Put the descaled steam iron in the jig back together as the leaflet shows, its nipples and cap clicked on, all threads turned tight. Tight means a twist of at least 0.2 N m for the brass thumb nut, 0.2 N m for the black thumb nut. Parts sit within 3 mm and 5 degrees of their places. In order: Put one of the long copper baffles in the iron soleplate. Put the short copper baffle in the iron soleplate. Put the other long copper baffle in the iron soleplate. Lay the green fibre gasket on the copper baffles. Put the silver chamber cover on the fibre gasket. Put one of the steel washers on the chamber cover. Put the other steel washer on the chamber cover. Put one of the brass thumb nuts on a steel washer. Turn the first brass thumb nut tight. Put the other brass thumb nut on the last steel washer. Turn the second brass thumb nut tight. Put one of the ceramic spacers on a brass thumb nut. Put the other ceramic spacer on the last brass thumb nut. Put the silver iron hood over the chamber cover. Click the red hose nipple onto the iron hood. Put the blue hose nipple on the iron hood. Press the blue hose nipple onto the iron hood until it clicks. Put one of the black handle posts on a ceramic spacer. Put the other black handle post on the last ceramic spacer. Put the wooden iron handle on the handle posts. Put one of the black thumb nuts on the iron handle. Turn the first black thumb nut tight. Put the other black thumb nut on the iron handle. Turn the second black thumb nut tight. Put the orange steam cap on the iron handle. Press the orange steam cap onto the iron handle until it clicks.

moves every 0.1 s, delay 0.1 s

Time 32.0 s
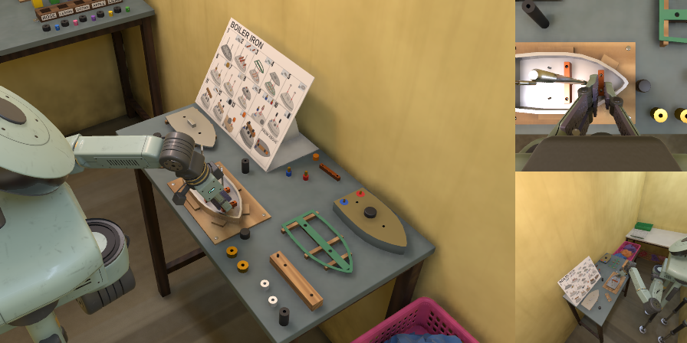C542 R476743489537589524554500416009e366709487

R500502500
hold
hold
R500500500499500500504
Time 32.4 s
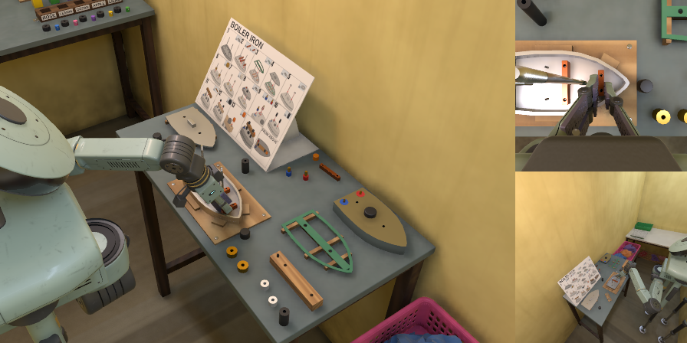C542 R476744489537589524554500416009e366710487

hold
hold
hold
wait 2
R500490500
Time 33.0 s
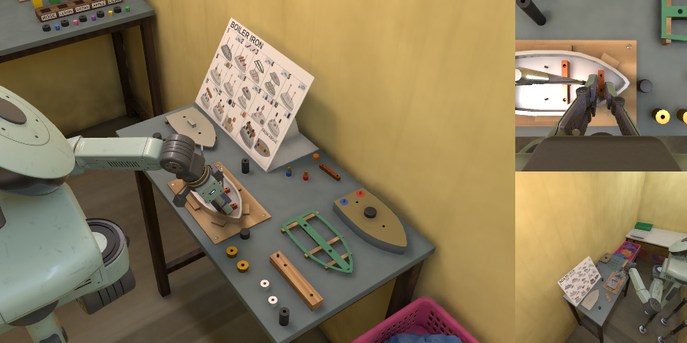C542 R476744489537590524554499416013e366710488

R500479500
R500465500
R500455500
R500448500
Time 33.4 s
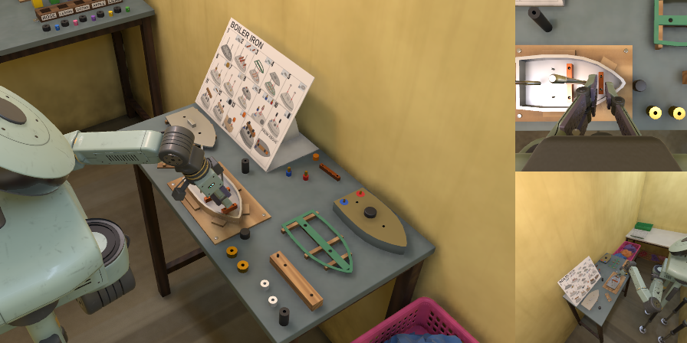C542 R476734489537590524555499416013e368703487

R500448500
R500452500
R501457500
R501469500
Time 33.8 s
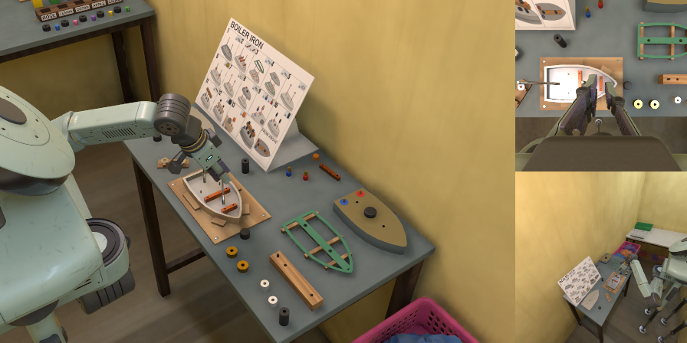C542 R476715489537590524554499416014e371695487

R500480500
R500491500
R500497500
hold
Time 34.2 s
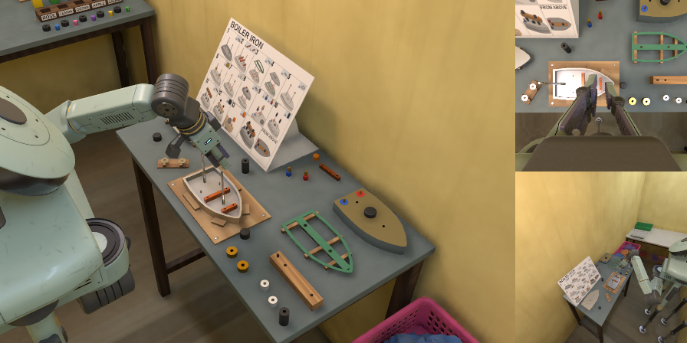C542 R476706489537590524554499416014e373690487

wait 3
R500501500
Re498495499
Re497491500
Re496490501
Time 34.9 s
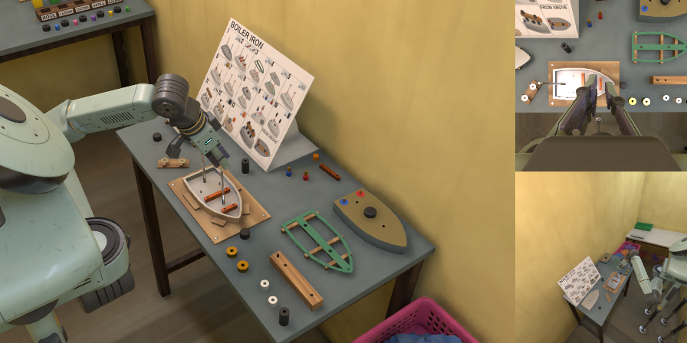C542 R476706489537590524555500416013e373690487

Re497493501
R500500500
R500499500e499496500
Re500498500
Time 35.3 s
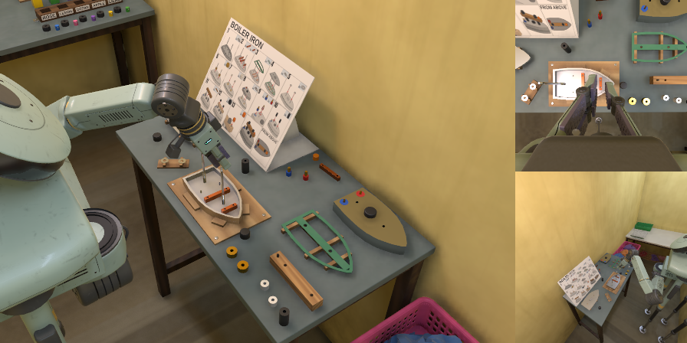C542 R476706489537590524554499416013e371686487

hold
hold
hold
R500500500500499500513
R504498503500494501500
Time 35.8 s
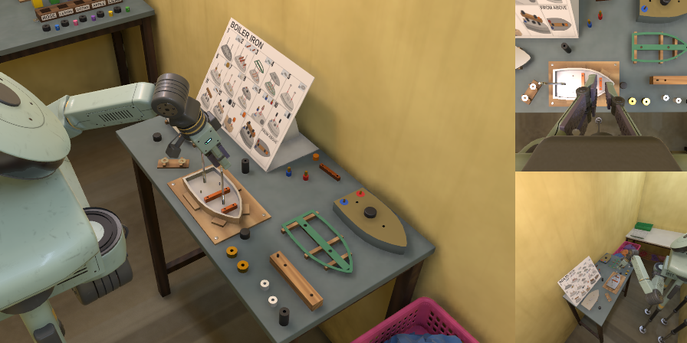C542 R476706489537590524555499416013e371686487

R510498506499487501500
R523502512498480502500
R534507517497475502500e544475512
R543512522496473501500e556485518
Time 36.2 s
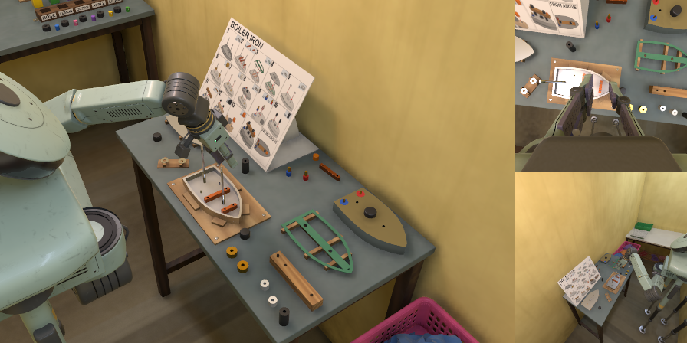C542 R483706492530591529571499430027e382676489

R547515524496473501500e562497521
R548517525496474500500e564503519
R549519525496473500500e563503514
R549521525497474500500
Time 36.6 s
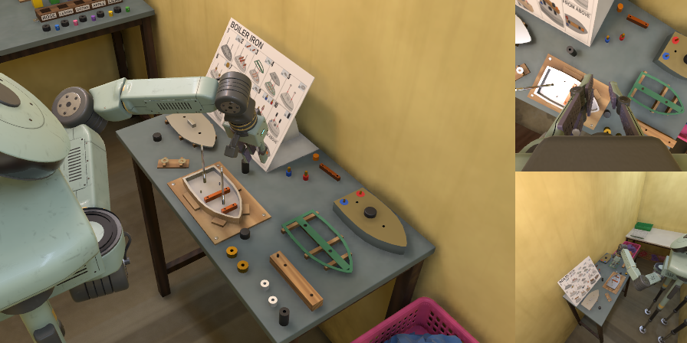C542 R499711501518593532590497457027e402676495

R549521525497474499500
R548521524497475498500
R548522524497475498500
R547524524497475498500
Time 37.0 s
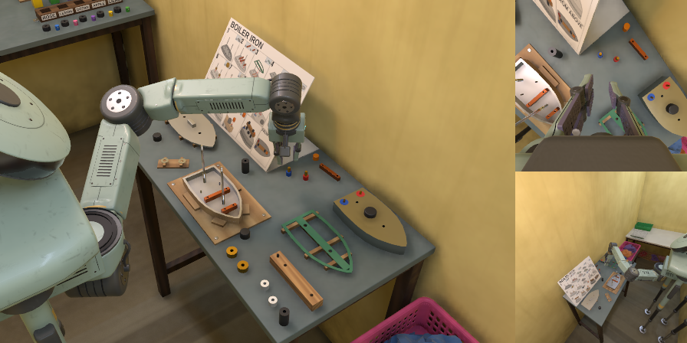C542 R522721512505595530600496498027e433678496

R547525523498475497500
R547526523498474497500
R544525521497475497500
R537524519498476497500
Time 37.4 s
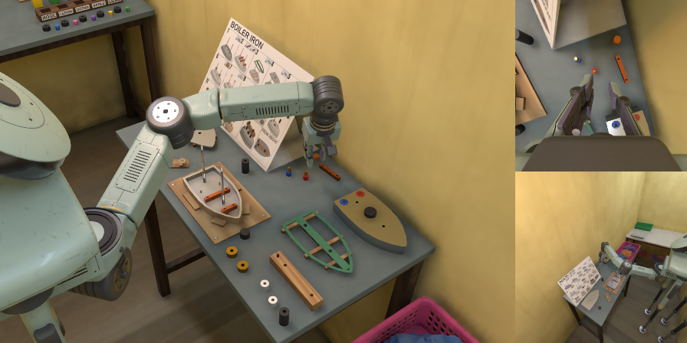C542 R539729520498596527595494529027e451683493

R529522515499479497500
R518517509500484497500
R510512505500488497500
R504507502
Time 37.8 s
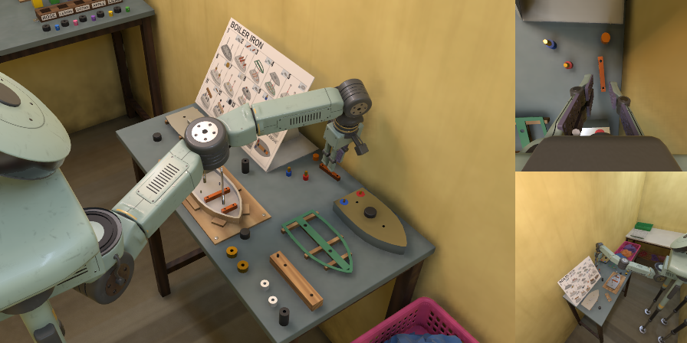C542 R551738526493597523582493556027e470690484

R502503500500498499500
R500501500
hold
hold
